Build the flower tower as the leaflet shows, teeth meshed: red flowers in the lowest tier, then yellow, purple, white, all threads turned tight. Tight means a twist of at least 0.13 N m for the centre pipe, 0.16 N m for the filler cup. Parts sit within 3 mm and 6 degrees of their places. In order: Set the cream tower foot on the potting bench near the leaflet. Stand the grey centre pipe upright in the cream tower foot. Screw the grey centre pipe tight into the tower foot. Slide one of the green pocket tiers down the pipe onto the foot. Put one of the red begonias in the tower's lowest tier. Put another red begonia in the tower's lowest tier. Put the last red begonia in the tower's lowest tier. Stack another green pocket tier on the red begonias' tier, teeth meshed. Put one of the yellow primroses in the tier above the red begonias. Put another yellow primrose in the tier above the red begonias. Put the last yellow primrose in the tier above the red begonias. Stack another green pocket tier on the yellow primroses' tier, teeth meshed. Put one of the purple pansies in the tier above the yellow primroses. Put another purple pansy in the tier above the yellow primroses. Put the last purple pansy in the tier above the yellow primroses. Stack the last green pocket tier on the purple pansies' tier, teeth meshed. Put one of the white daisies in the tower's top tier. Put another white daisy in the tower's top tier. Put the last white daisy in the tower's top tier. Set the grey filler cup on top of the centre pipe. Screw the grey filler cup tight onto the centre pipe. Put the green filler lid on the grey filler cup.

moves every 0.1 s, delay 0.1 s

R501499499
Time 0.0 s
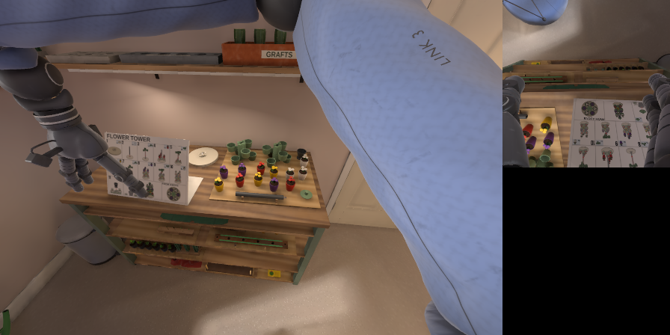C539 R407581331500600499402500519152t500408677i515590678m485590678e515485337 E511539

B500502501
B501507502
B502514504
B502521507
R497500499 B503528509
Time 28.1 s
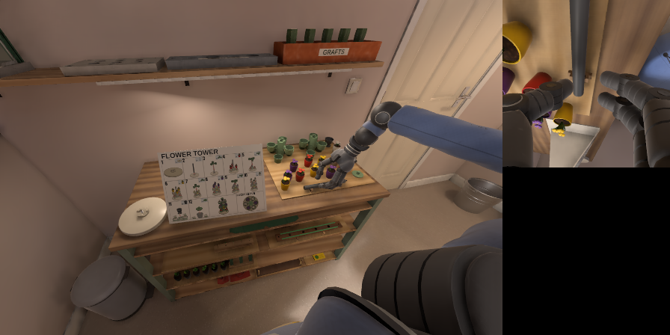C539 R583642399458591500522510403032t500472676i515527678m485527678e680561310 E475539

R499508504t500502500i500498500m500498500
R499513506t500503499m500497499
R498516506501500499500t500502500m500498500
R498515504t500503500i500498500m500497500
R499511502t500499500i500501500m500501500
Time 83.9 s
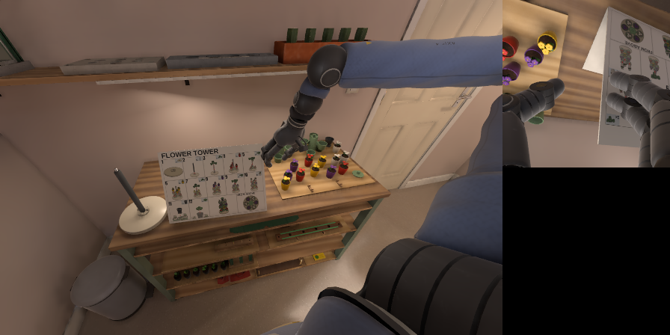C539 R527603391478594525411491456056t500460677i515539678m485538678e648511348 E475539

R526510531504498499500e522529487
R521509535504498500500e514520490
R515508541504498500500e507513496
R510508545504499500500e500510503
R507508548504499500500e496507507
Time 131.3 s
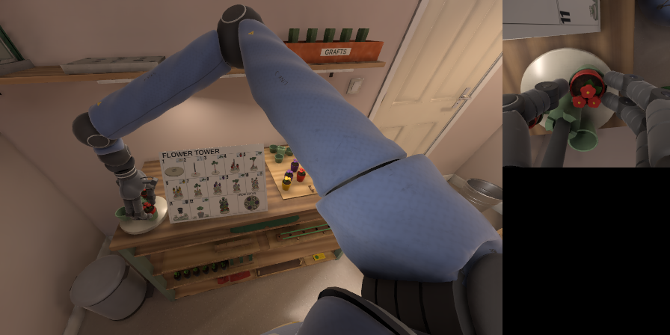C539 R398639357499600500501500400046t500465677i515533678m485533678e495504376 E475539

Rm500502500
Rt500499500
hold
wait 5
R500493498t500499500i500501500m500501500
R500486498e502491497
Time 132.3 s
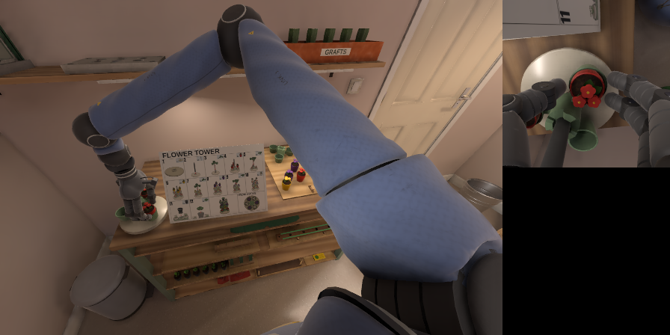C539 R398639357499600500501500400051t500463677i515536678m485536678e495504376 E475539

R503476498500499500500e507484496
R508469496500496500500e513480497
R520467494501491500500
R532471492502487500500
R540475494502487501500
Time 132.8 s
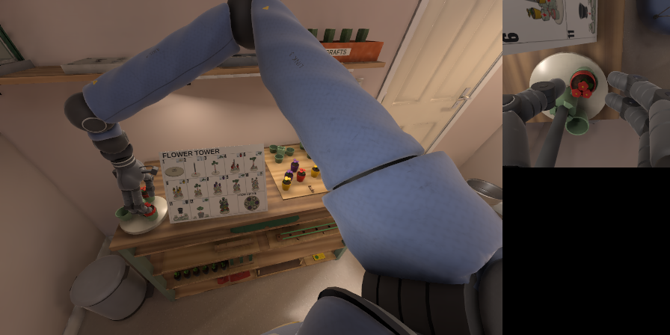C539 R405625355499600502511502401052t500462677i515537678m485537678e502494374 E475539

R543482498502489500500e541481503
R547488502501492499500e542485504
R548492505501494499500e544491506
R550494506501495499500e547493506
R550495506501495499500e547495504
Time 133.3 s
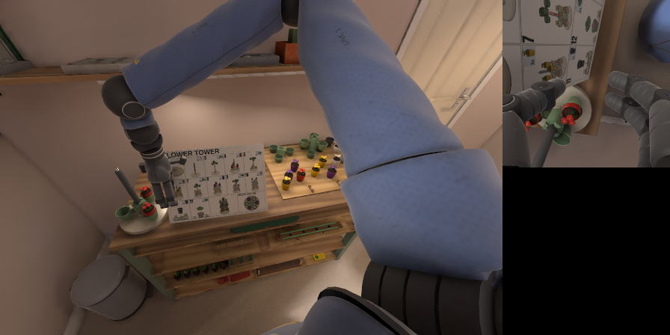C539 R430617357497600505528506404052t500462677i515537678m485537678e526483376 E475539

R550494506501495499500e548496503
R550494506501495499500e549496501
R550494506501495499500e550498500
R549495506501495499500e551500498
R551496507501495499500e553501496
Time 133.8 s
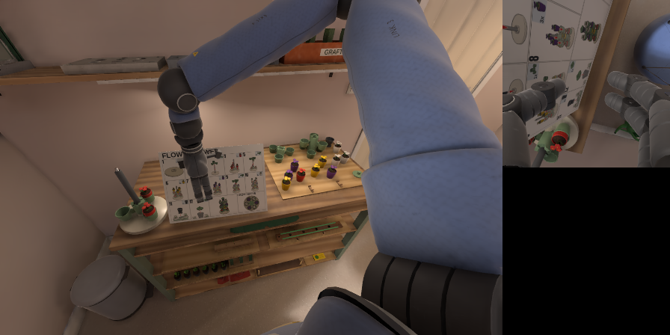C539 R461615361496600507538508408052t500462677i515537678m485537678e560480376 E475539

R550495508501496499500
R550496509501496498500
R550497509501495498500e554507491
R549497509502495499500e555508488
R549497510502495499500e557512486
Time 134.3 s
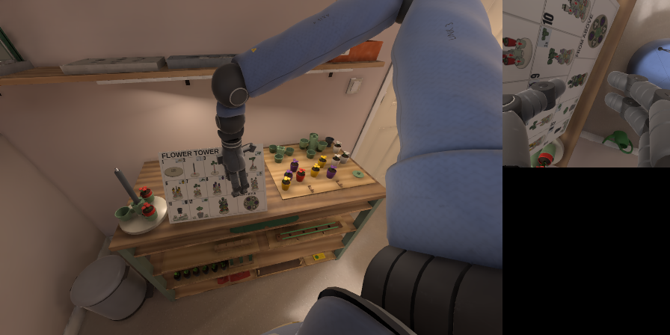C539 R487613366496600509546510412052t500462677i515537678m485537678e585482373 E475539

R549498510501496498500e556515486
R549498511501496498500e557518484
R549498512502495499500e557520480
R548500513502495499500e555523479
R545502516502496498500e550526481
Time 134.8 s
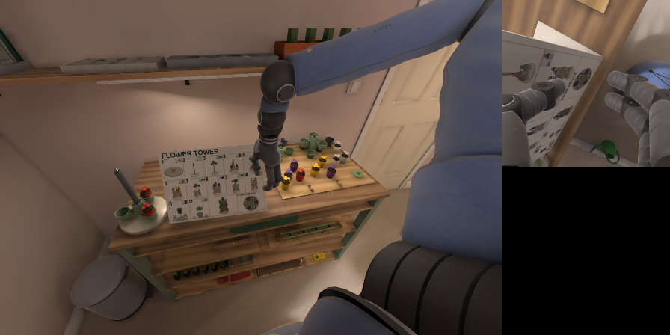C539 R516613374495599511555512417052t500462677i515537678m485537678e623493361 E475539

R543505519502496498500e545528481
R540507523502495498500
R537509526502495498500
R535512529502496498500e529529487
R533515532503495498500e525527488
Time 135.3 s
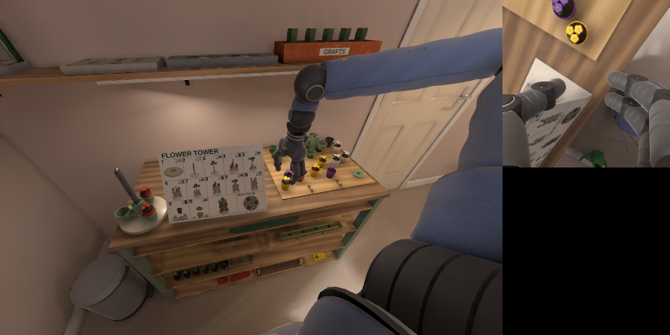C539 R536617386495599513562513423052t500462677i515537678m485537678e641506353 E475539

R530516534503495498500e521528491
R529517536503496498500e519535494
R528518538503495498500
R528519537503495499500
R526516534503496499500e513527494
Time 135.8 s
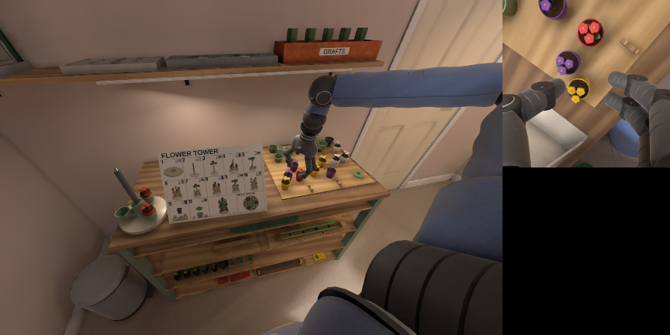C539 R553628406495599515570514430052t500462677i515537678m485537678e652522348 E475539

R524514530503496499500e509525496
R516510522e505516498
R509504513502499499500e505512498
R504501505502499499500
R500499501
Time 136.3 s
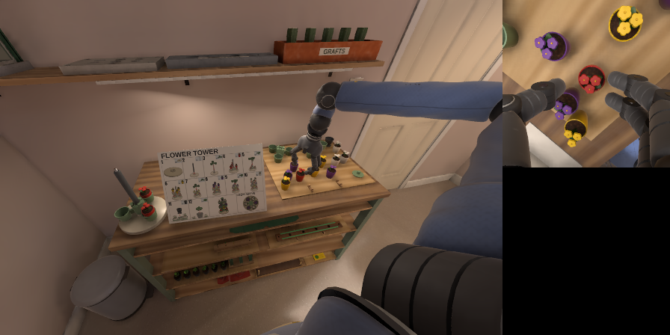C539 R563634418495598518574515434052t500462677i515537678m485537678e656532346 E475539

hold
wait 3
R500498499
hold
hold
R499502500497500499500
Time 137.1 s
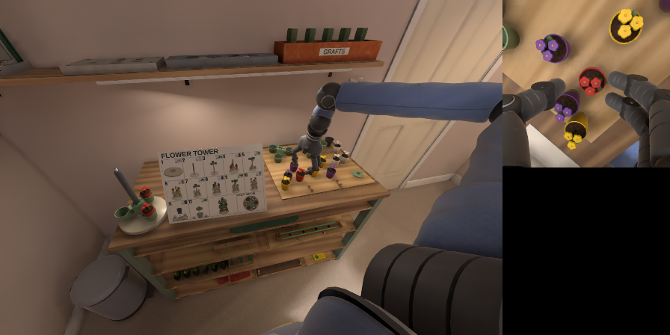C539 R563635418496598518574516434052t500462677i515537678m485537678e656533346 E475539

R499506500494500499500t500501500i500499500m500499500
R499512500491500498500t500504499i500497499m500497499
R500516499489500497500t500501500i500499500m500499500
R499515499491500498500i500499500m500499500
R499512499495500499500
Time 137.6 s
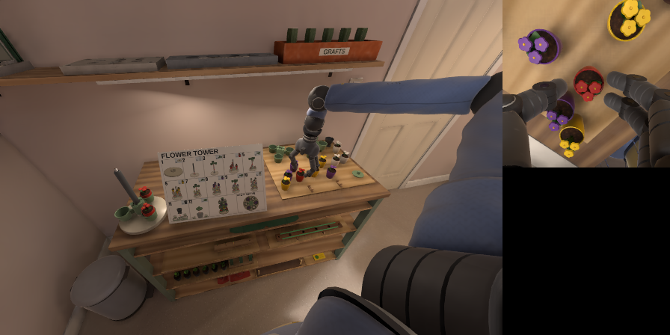C539 R563641418499600503574503433049t500464676i515535678m485535678e649529353 E475539

R500507498498500499500
R500504498
hold
hold
Rt500504500i500496500m500496500
Rt500505500i500495500m500495500
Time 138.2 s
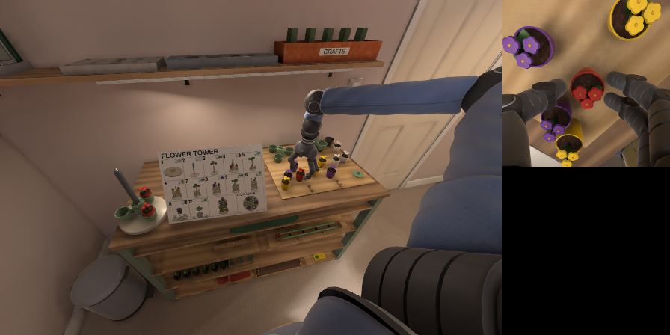C539 R563645418500600500574500433049t500463677i515535678m485535678e646529356 E475539

Rt500505500i500495500m500495500
Rt500505500i500495500m500495500
Rt500505500i500495500m500495500
Rt500501500i500499500m500499500
Rt500504498i500498499m500498499
Rt500508497i500495498m500495498
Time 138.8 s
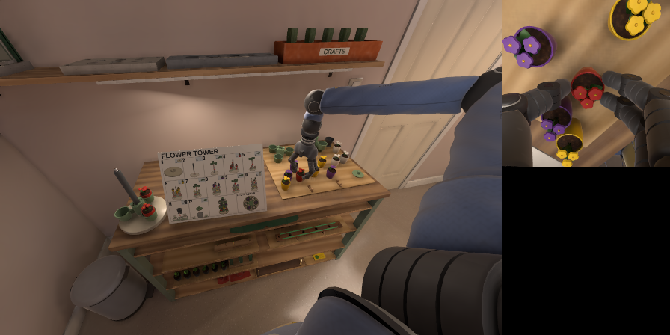C539 R563645418500600500574500433038t500469677i515529678m485529678e646529356 E475539

Rt500510497i500493498m500493498
Rt500508498
Rt500508498
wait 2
R499486497505500501500
R498472493509500502500e519502481
R493464482507500502500
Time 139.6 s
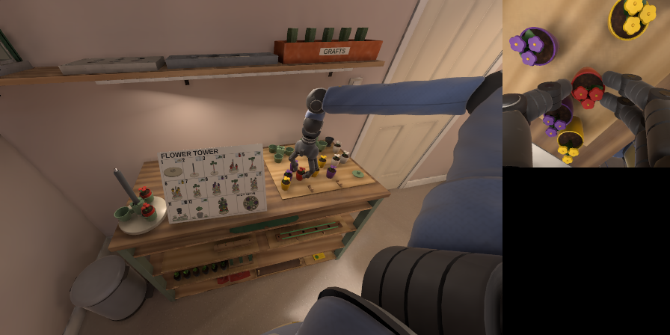C539 R563641418499600505574504433036t500470676i515529678m485529678e648530354 E475539

R487462472503500501500
R484461468501499500500
R484461467e503491494
R485464467500499500500e501487494
R485465469e499480494
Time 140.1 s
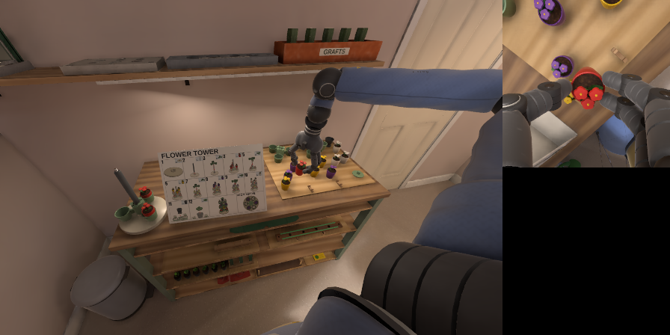C539 R555619401497599512575510435036t500470676i515529678m485529678e654525346 E475539

R484466470e497475495
R480467470499499500500e493473497
R475469470e489472501
R470473472499499500500e484472505
R466479476499499500500e479472509
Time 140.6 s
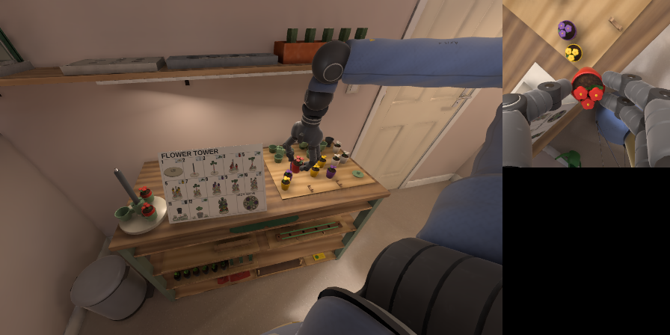C539 R545603387497599513576511435036t500470676i515529678m485529678e651513346 E475539

R462484478499498500500e474472512
R457489481e466473517
R452494484498499500500e461473520
R448498486498498500500e455474522
R446499487e452477523
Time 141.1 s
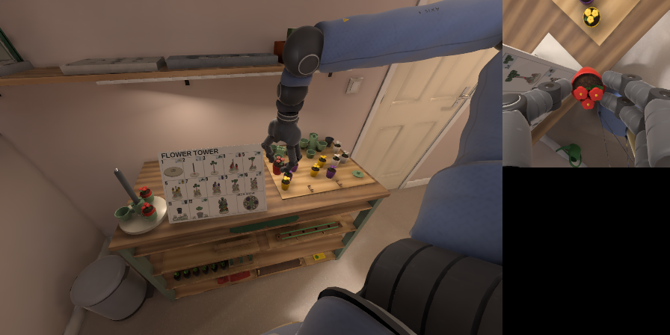C539 R522597377498599512577509437036t500470676i515529678m485529678e632494354 E475539

R446501487499499501500e451481522
R446501487499498501500e450484520
R447501487499498501500e449487518
R446501487499498501500e448489517
R445502487e447491515
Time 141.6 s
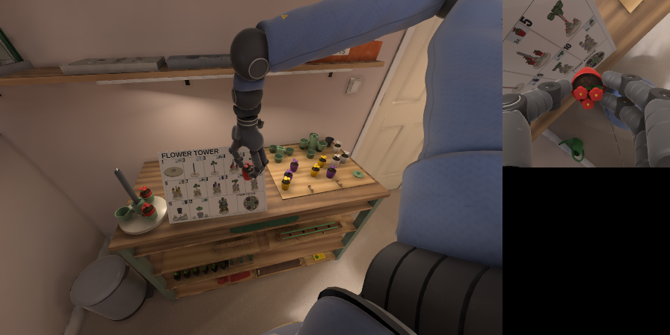C539 R494598370498599511579508439036t500470676i515529678m485529678e601480365 E475539

R445501487499499501500e447493513
R446500487499498501500e448495511
R446500487499498501500e448496509
R446500487499498500500e447498507
R446499488e449499505
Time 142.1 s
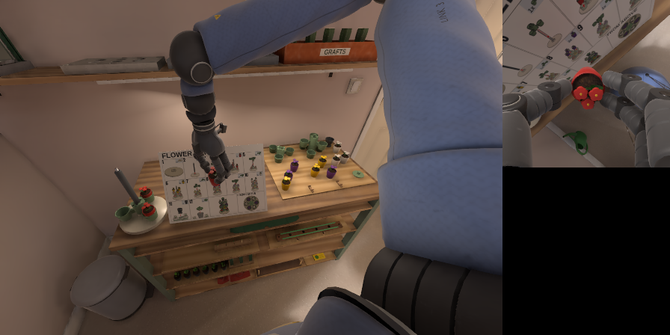C539 R464599364498600509581507442036t500470676i515529678m485529678e569474371 E475539

R446499487499498501500e450500503
R446497487e451500501
R447497488499499501500e452502499
R448497488499498501500e453502496
R447497488
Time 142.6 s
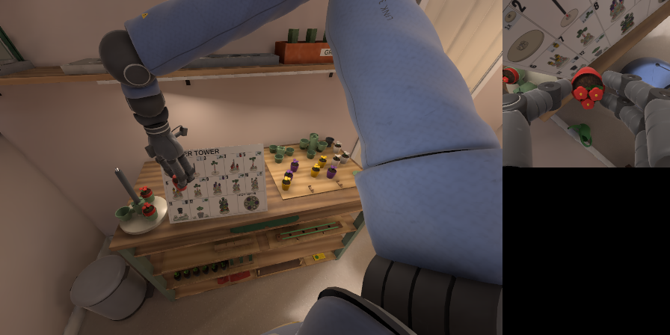C539 R432598357498600507583505444036t500470676i515529678m485529678e534472370 E475539

R447496487500499500500
R448496487500498500500
R448496488500498501500e455504488
R448497488e455504486
R448496488500499501500e454506485
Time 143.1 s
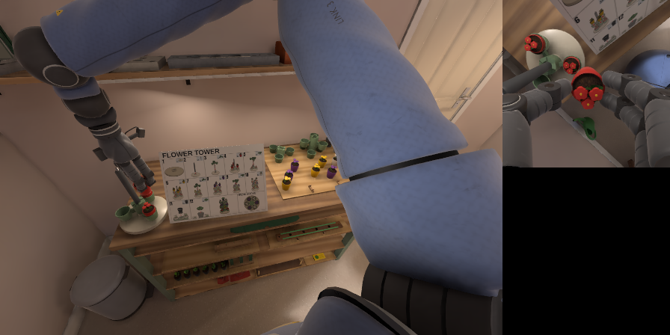C539 R403597351499600506584504446036t500470676i515529678m485529678e507473363 E475539

R449499489499498500500e455509486
R454504492e459512487
R460512497500499501500e464516491
R467520502499499501500e469521496
R475530507499499500500e474526501
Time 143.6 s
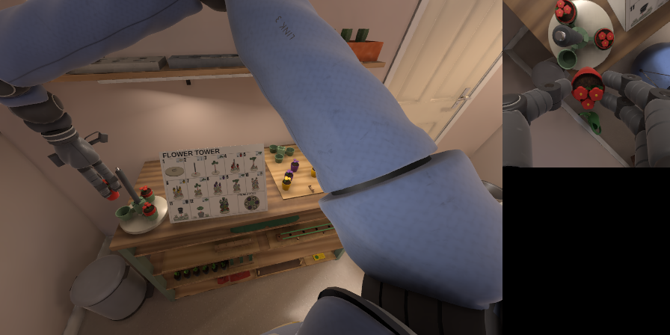C539 R381601348499600504586503448036t500470676i515529678m485529678e488478357 E475539

R481538512499499500500e478530506
R486541515498499501500e483531509
R490542515e486532510
R494534512499500500500
R496521508
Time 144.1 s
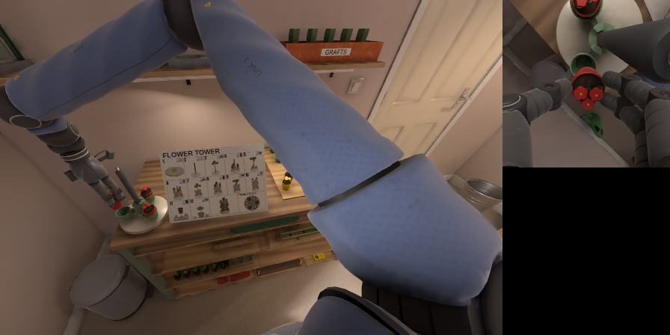C539 R371623356500600500586500449036t500470676i515529678m485529678e475496359 E475539

R499511504
hold
hold
hold
hold
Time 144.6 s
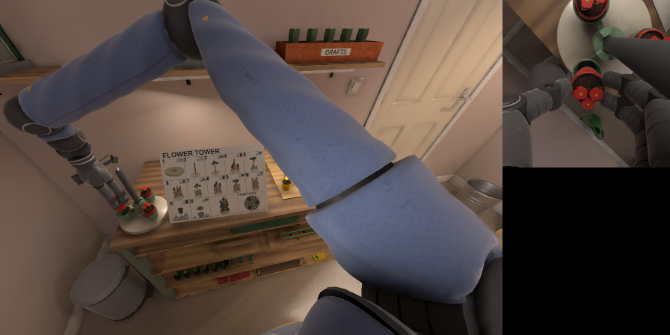C539 R371627357500600500586500449036t500470676i515529678m485529678e474498360 E475539

hold
hold
R500499499
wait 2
R500505498
R500511498t500506499m500494499
R499517499t500505499i500495499m500495499
R499520499
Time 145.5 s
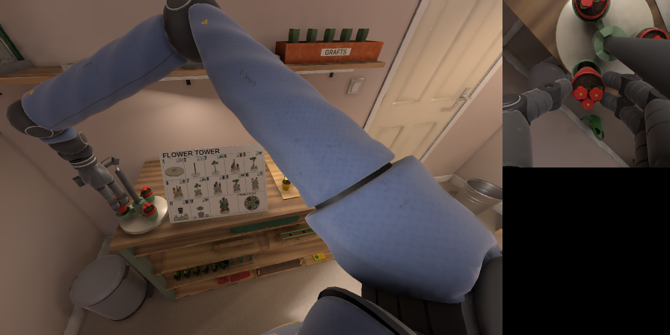C539 R371629357500600500586500449036t500470676i515529678m485529678e473500360 E475539

R500518499i500496499m500496499
R501514499t500505499
R501509499500500500500
R500505499t500504499i500497499m500497499
R500502499t500501500i500499500m500499500
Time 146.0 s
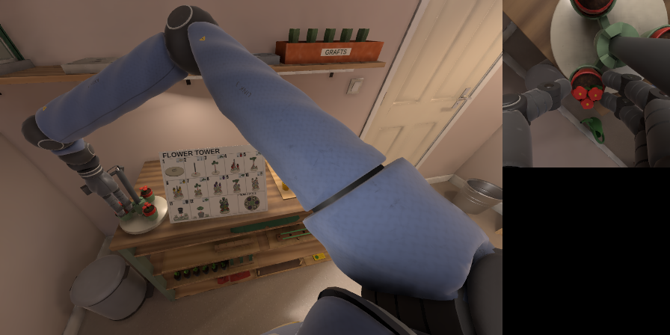C539 R371639357500600500586500449037t500469677i515529678m485529678e472506362 E475539

Rt500499500i500501500m500501500
Rt500498500i500502500m500502500
Rt500497500i500504500m500504500
Rt500496500i500505500m500505500
Rt500496500i500505500m500505500
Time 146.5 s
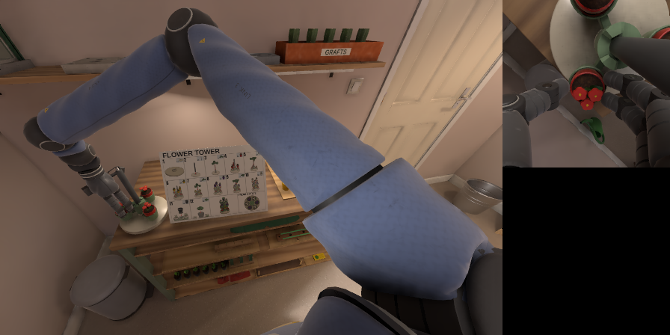C539 R371639357500600500586500449044t500466677i515533678m485533678e471506362 E475539

hold
hold
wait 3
R500492499t500498500i500501500m500501500
R500484498
R500472497499500499500m500501500
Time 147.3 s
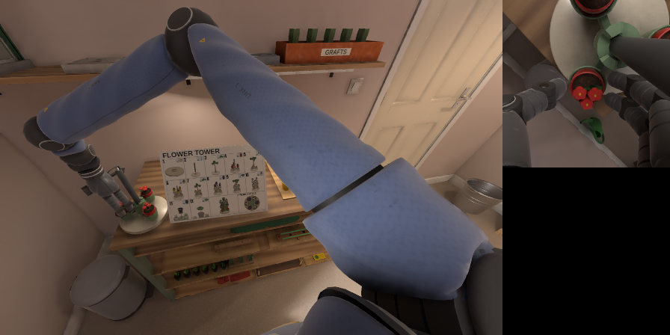C539 R371637357500600500586500449051t500462677i515536678m485536678e472504362 E475539

R499462496498500498500t500498500i500502500m500502500e500479489
R498455491497500497500m500502500
R497450487495500495500
R497450486494500494500
R498450486494500493500
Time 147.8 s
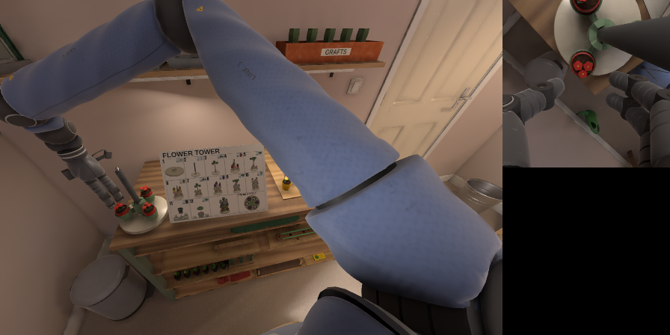C539 R370614353506600494586492449055t500460677i515538678m485538678e471491354 E475539

R503455489495501494500
R510460491495502495500
R519468495496502497500
R526475499498503498500e520479500
R535482504499505499500e531476506
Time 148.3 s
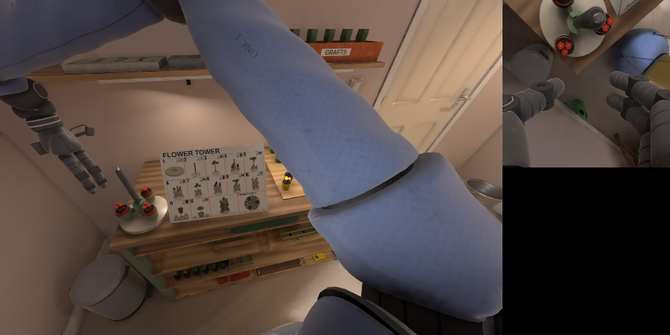C539 R375594349513598486584482449056t500460677i515538678m485538678e474482349 E475539

R541488506499506501500e542485519
R547494509500507502500e552493529
R551498511501507502500
R553498512501507502500
R552498511501507503500
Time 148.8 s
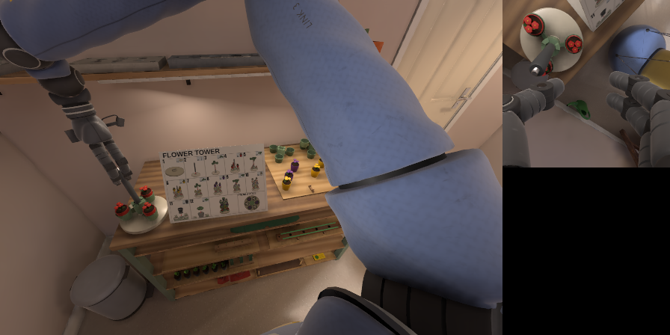C539 R401589354508599485577485438056t500460677i515538678m485538678e506473363 E475539

R552499510501507502500
R552499510501507502500e557502517
R550499510501507502500e557501513
R550498511501507502500e558504511
R551499511501507502500e559506509
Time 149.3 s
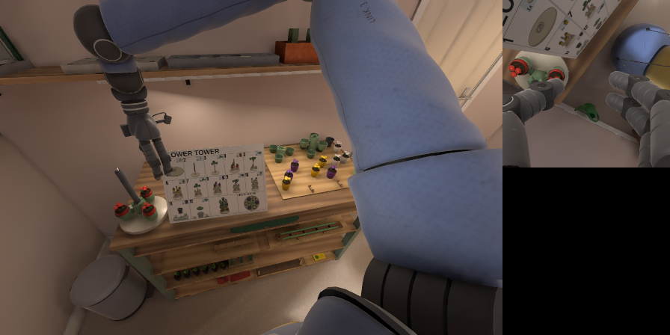C539 R430589360500599487568491427056t500460677i515538678m485538678e541474372 E475539

R551501510501507502500e559508507
R551502510501507502500e560510505
R551503510501507502500e560512502
R551505510501507502500e562514500
R551506509500507502500e561516497
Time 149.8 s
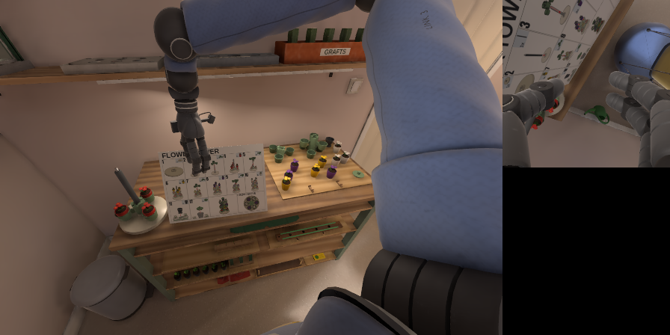C539 R455590366493599490559496419056t500460677i515538678m485538678e569478374 E475539

R550506509500507503500e561518494
R551507510500507503500e562522492
R550508510500507502500e560522489
R551509509500507502500
R550508508500506502500
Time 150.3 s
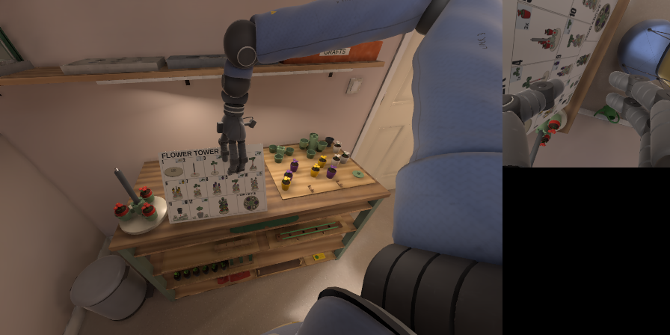C539 R484595372485599491547499412056t500460677i515538678m485538678e603488369 E475539

R551508509500507503500e560530479
R552509510500507503500
R550508509500507502500
R548509511500507502500
R545509514501506502500
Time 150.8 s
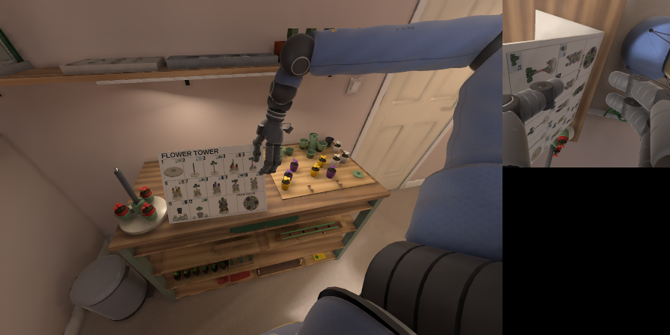C539 R514600379477597494534502406056t500460677i515538678m485538678e641511355 E475539

R539510518501506502500
R534511523501506503500
R529512529501505503500
R523512532501505503500
R517513538502505503500
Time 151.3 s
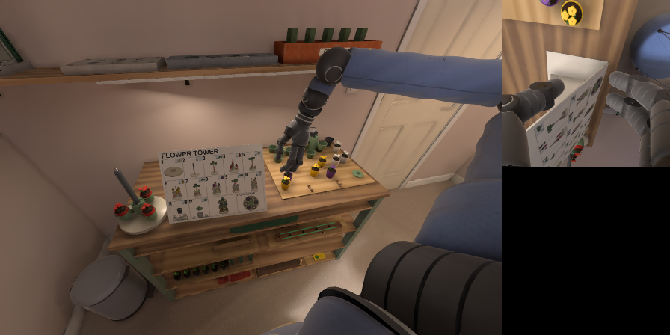C539 R533607391470595497524504403056t500460677i515538678m485538678e655526346 E475539

R513514543503504503500e504510498
R508514545503503504500e499505502
R506514548503504504500e497504505
R505515549503504504500e494504508
R505515549503503504500e492503510
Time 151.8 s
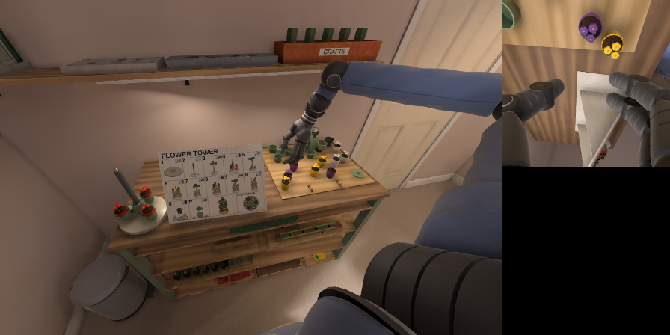C539 R540616418463593502516508402056t500460677i515538678m485538678e655531347 E475539

R505514549504504504500e492503510
R505513549504504505500e492503510
R504513548504503505500e488502513
R504514549504504505500
R504514549504504505500
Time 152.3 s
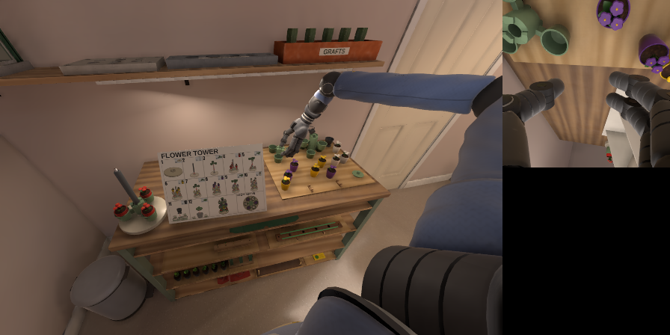C539 R543625443456589507510512401056t500460677i515538678m485538678e650531353 E475539

R504514548503504504500
R504513545503504504500
R503511540503503504500
R502507529503502503500
R499502517503502502500e494510507
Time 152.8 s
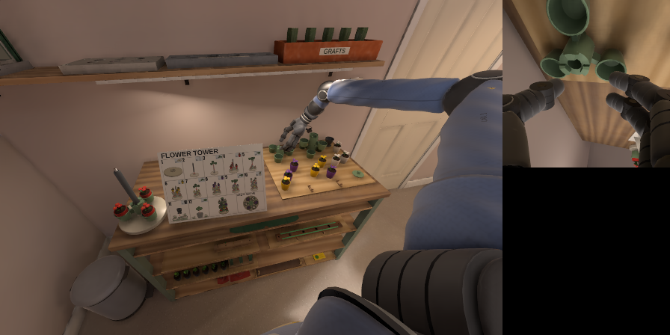C539 R546634471449585513503516401056t500460677i515538678m485538678e640534363 E475539

R498499507e497509504
Re499506502
hold
hold
hold
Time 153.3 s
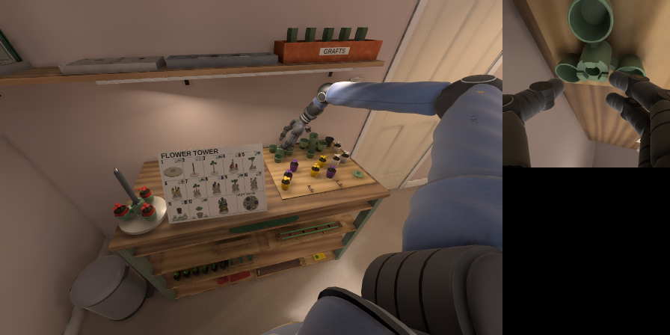C539 R546635474448584515501518402056t500460677i515538678m485538678e640536363 E475539

hold
hold
R499497498
hold
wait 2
R499502499497499499500
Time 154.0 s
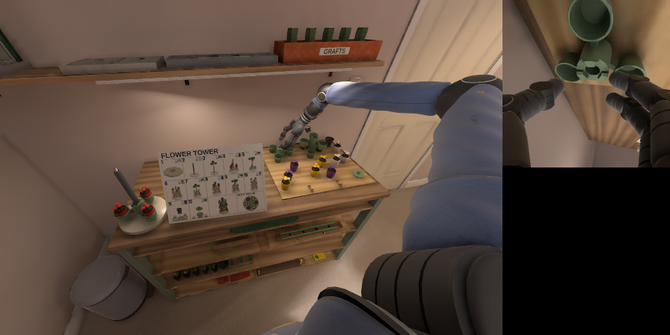C539 R546634474448584515501518402056t500460677i515538678m485538678e640536363 E475539

R499507500494498498500t500501500
R498512500491497498500t500504499i500498500m500498500e472503522
R499516499489497497500t500502500e468509525
R498515500491498498500t500503500i500498500m500497500
R499513499494499499500t500499500m500499500
